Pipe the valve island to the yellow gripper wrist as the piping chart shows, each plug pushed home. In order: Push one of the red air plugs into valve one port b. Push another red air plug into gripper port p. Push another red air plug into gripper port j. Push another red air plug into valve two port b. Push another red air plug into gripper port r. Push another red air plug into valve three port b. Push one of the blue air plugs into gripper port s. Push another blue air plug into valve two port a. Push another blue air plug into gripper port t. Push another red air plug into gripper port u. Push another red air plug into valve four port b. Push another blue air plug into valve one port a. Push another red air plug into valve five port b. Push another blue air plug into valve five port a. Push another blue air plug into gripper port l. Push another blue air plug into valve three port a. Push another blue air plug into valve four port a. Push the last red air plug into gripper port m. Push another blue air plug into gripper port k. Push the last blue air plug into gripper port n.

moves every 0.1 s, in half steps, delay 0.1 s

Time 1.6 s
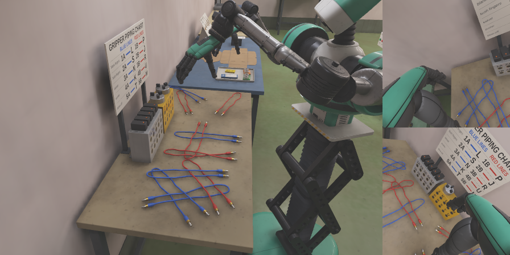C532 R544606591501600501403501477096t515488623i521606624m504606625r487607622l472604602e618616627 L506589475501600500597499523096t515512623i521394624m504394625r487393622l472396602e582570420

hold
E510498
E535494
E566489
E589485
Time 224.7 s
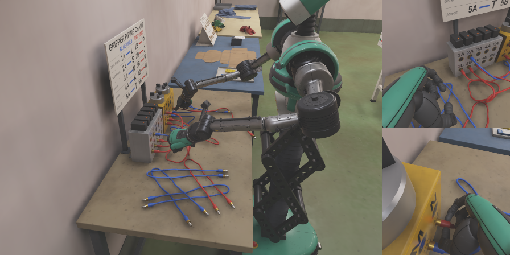C532 R480696614450586492522521595006t516532606i519560609m507545562r490543556l478542551e577639623 L493660478511587548598500478013t518473606i517433608m506457574r490460566l478461559e582590412

R500500500t501495501i499506499m500498507r500497504
Rt501495501i499504499m500498507r500498506l501498506
Rt502497501i499500500m500500507l500499504
Ri500499500l500500503
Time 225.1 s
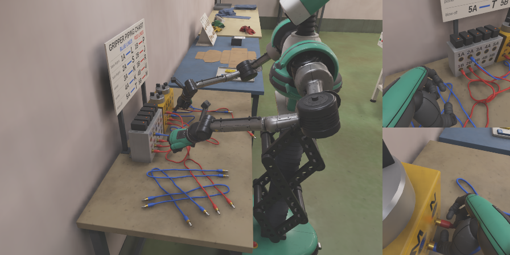C532 R480696614449586492522522595013t517526606i517565608m507543570r490540562l478539556e577639623 L493660478511587548598500478013t518473606i517433608m506457574r490460566l478461559e582590412

R500498500i500499500m500500503r500500502l500500502
R504494499500498500500t500501500m500500502r500500502
R512490498500494502500r500500502
R524480497501488504500t499503500r500500502l501500501
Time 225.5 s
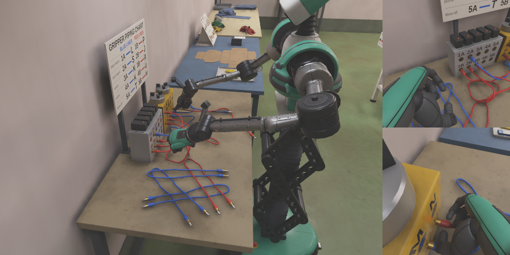C532 R482694613449586491519522596012t518527607i518565608m507544574r490540564l478539558e579639624 L493660478511587548598500478013t518473606i517433608m506457574r490460566l478461559e581590412

R540468494501482506500r500500502
R554458493502472508500t499500500i500502500
R566456495502464508500l500500501
R573458500503456506500e581470582
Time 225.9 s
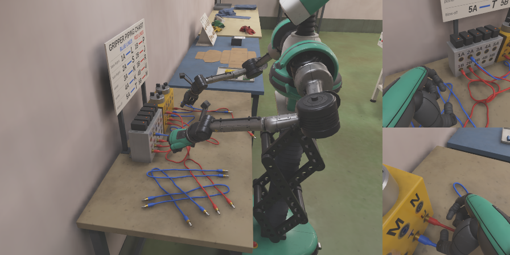C532 R492686612447583483501521598012t517528607i518566608m507544574r490540566l479539559e591639636 L493660478511587548598500478013t518473606i517433608m506457574r490460566l478461559e581590412

R576466503504448501500e582452584
R575472508506444499500e583438581
R575476510506444499500e582426574
R575478510506442499500
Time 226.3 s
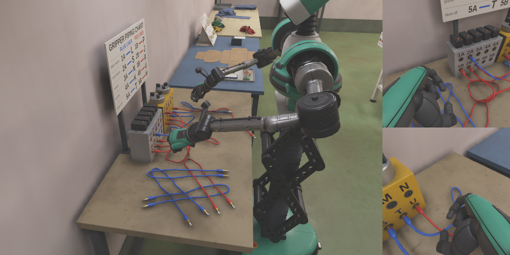C532 R509680613457584467464517592013t517527607i518567608m507544574r490540566l479539560e608627653 L493660478511587548598500478013t518473606i517433608m506457574r490460566l478461559e581590412

R575476510506442499500
R576476512506442501500
R576478512506442501500
R578480513505442503500
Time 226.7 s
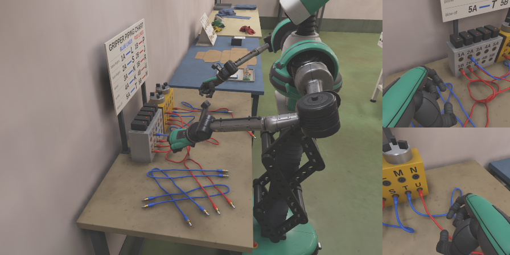C532 R525675614473586457429513570013t517527607i518567608m507544574r490540566l479539560e623604663 L493660478511587548598500478013t518473606i517433608m506457574r490460566l478461559e581590412

R586484514505442503500
R597490516505442503500
R607496518503442506500
R614498518501442506500
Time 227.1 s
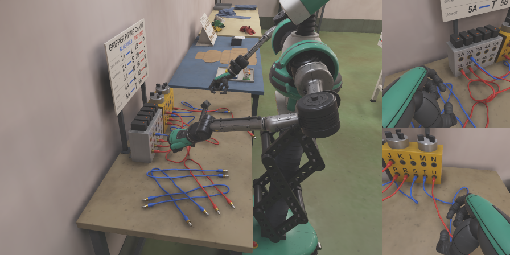C532 R546673617489587452407508535013t517527607i518567608m507544574r490540566l479539560e633577663 L493660478511587548598500478013t518473606i517433608m506457574r490460566l478461559e581590412

R618500520501442504500
R620502519501442504500
R620502519499442504500
R616502518499442504500
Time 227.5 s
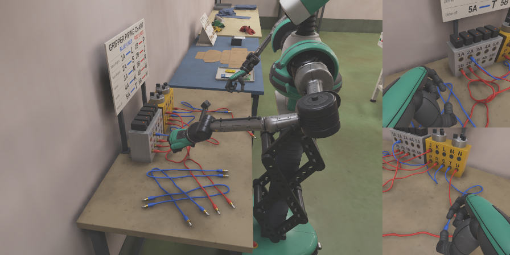C532 R575673621508587451401503489013t517527607i518567608m507544574r490540566l479539560e642564658 L493660478511587548598500478013t518473606i517433608m506457574r490460566l478461559e581590412

R612502519499444504500
R595502516498454502500
R567500511498466502500
R540500508498480500500
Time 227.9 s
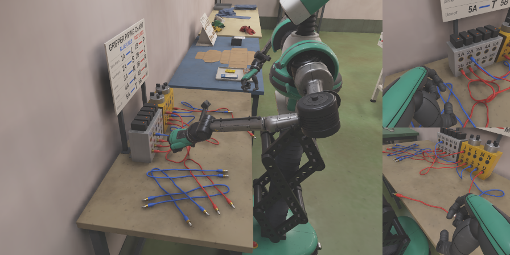C532 R593673624519587455408500461013t517527607i518567608m507544574r490540566l479539560e644559655 L493660478511587548598500478013t518473606i517433608m506457574r490460566l478461559e581590412

hold
R504502501500496498500
hold
R500500500500500500500
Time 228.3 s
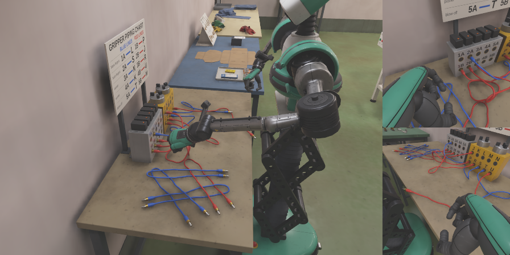C532 R594673624521587455409500458013t517527607i518567608m507544574r490540566l479539560e643559655 L493660478511587548598500478013t518473606i517433608m506457574r490460566l478461559e581590412

hold
hold
B500502500
B500508500
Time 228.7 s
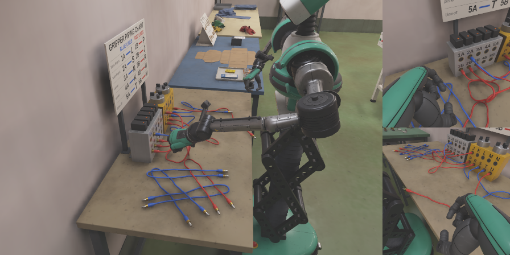C532 R594673624521587455409500458013t517527607i518567608m507544574r490540566l479539560e643559655 L493660478511587548598500478013t518473606i517433608m506457574r490460566l478461559e581590412

B500517500
B500526500
B501534499
R498496492 B501542499
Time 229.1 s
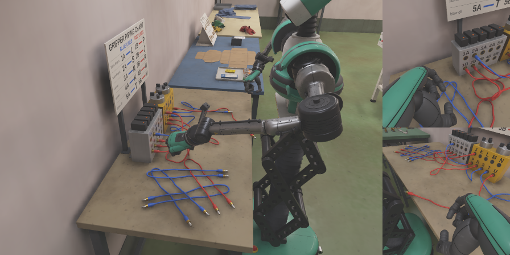C532 R592673614521587455409500459013t517527607i518567608m507544574r490540566l479539560e641559645 L491660468511587548598500478013t518473606i517433608m506457574r490460566l478461559e579590402

B501547500
B501551500
B501553499
B500553499
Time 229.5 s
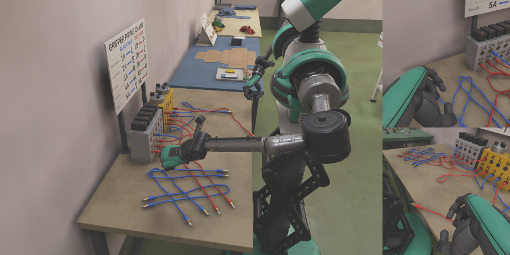C532 R588673593521587455409500459013t517527607i518567608m507544574r490540566l479539560e637559624 L486660447511587548598500478013t518473606i517433608m506457574r490460566l478461559e575590381

B500552500
B501550500
B501545499
B501539499
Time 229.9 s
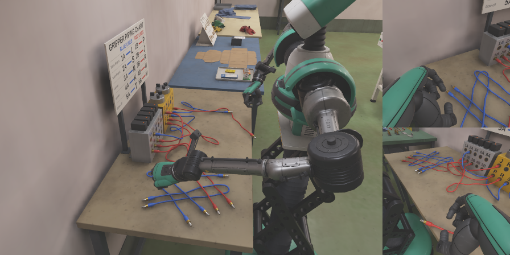C532 R583673572521587455409500459013t517527607i518567608m507544574r490540566l479539560e633559604 L482660426511587548598500478013t518473606i517433608m506457574r490460566l478461559e570590361

B500532500
B500523500
B500514500
hold
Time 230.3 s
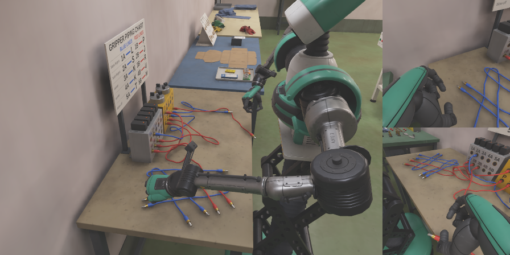C532 R581673562521587455409500459013t517527607i518567608m507544574r490540566l479539560e631559593 L480660416511587549597500478013t518473606i517433608m506457574r490460566l478461559e568590351

hold
hold
hold
hold
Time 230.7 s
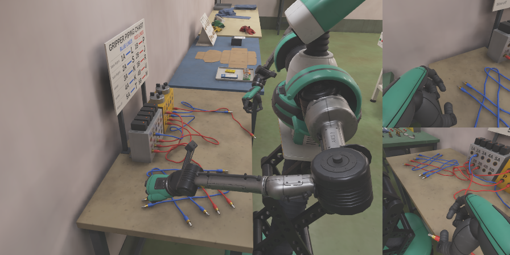C532 R581673563521587455409500459013t517527607i518567608m507544574r490540566l479539560e631559593 L480660417511587548597500478013t518473606i517433608m506457574r490460566l478461559e568590350

hold
hold
hold
hold
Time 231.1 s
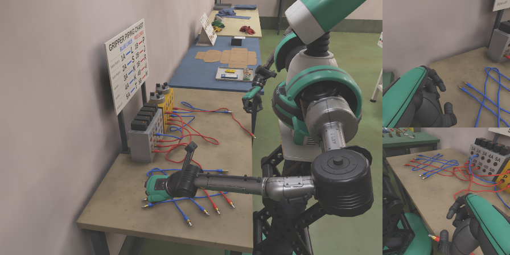C532 R581673562521587455409500459013t517527607i518567608m507544574r490540566l479539560e631559593 L480660416511587548597500478013t518473606i517433608m506457574r490460566l478461559e568590350

hold
R494500499
R484502499503502504500
R470504502503506505500e493506506
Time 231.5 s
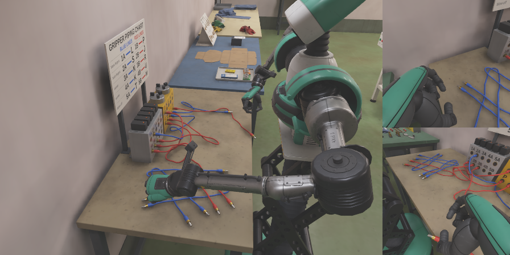C532 R579673562519588456408499460013t517527607i518567608m507544574r490540566l479539560e631560593 L480660416511587548597500478013t518473606i517433608m506457574r490460566l478461559e568590350

R456504503504510507500e487508509
R444506503506512509500e484512511
R431506502508514511500e486518513
R423508501508518511500e482524514
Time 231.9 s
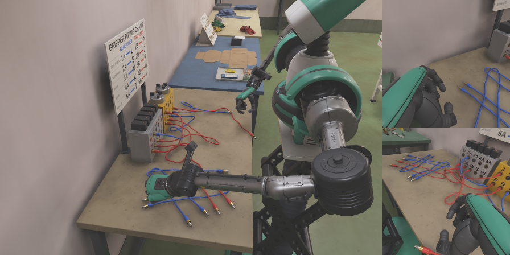C532 R568675563511590458406496467013t517527607i518567608m507544574r490540566l479539560e627562596 L480660416511587548598500478013t518473606i517433608m506457574r490460566l478461559e568590350

R416508499508522511500e478528515
R414508497508524509500e475532515
R412508497507526505500e477536517
R415508495506528499500e479542517
